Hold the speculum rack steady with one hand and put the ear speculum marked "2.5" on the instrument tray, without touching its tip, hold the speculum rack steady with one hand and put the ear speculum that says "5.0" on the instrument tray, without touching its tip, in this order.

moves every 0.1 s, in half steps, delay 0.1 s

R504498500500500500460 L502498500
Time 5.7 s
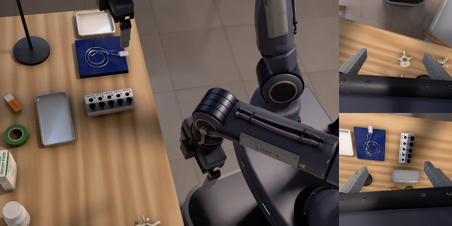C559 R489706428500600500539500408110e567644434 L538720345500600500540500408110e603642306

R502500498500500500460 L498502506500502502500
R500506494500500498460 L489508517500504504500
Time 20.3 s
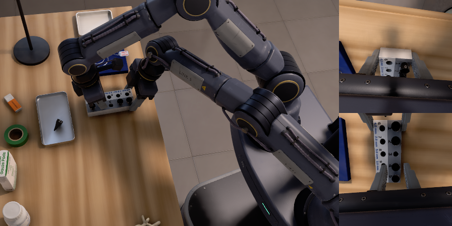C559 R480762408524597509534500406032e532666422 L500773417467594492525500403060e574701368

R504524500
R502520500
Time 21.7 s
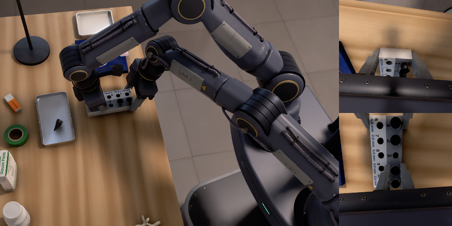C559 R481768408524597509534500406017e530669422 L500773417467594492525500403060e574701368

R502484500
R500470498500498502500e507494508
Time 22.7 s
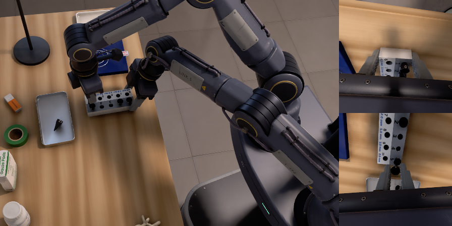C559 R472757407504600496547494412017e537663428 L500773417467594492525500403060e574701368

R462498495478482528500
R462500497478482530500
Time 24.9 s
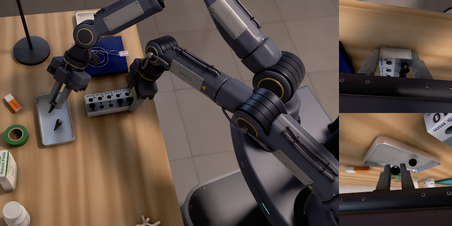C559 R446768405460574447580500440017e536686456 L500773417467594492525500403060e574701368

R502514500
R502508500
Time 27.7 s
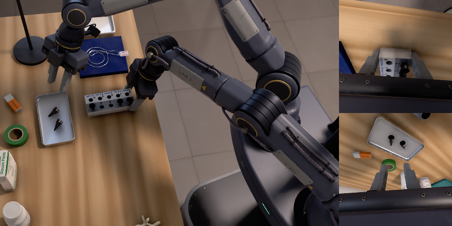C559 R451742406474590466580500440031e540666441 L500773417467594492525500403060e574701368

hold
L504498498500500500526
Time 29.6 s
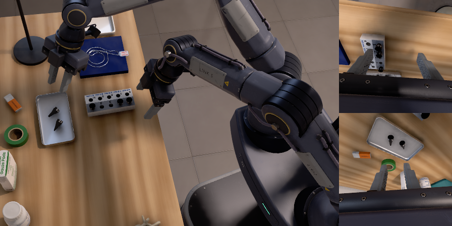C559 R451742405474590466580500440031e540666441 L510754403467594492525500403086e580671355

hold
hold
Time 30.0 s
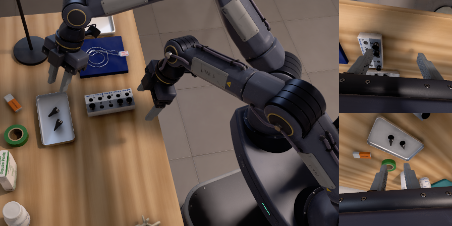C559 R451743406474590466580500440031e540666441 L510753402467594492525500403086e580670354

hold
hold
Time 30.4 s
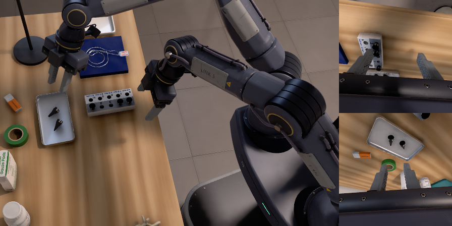C559 R451742406474590466580500440031e540666441 L510753402467594491525500403086e580670354

hold
hold
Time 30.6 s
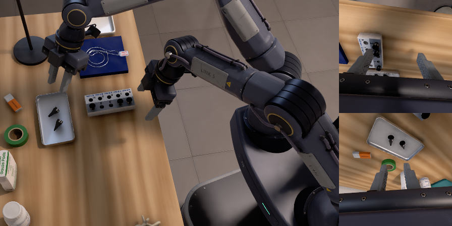C559 R451742406474590466580500440031e540666441 L510753402467594491525500403086e580670354

done
